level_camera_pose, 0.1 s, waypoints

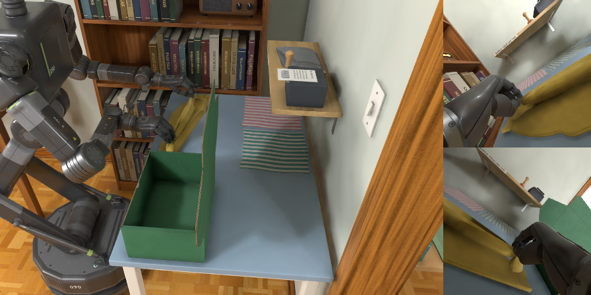R -184 809 1076, 66 75 -10, 74 -67 -11, 0, tips 15 50 120, 20 59 126, 4 57 126, -12 51 122, -28 53 109. L -128 810 1389, 67 74 -9, -73 67 10, 0, tips 16 -52 120, 23 -59 126, 4 -52 124, -12 -50 122, -28 -51 109. Base. Camera 1623, 1 62 78, 100 -1 0
R454702519566575490574433489000t500500500i500500500m500500500r500500500l500500500 L468702597567574491427567510000t500500500i500500500m500500500r500500500l500500500 B500500500

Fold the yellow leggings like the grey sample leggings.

R460694518556582491581443489000t505527482i499474488m500488493r500501500l500501500 L473695597558582494419558508000t505474482i497526488m501508496r500499500l500499500
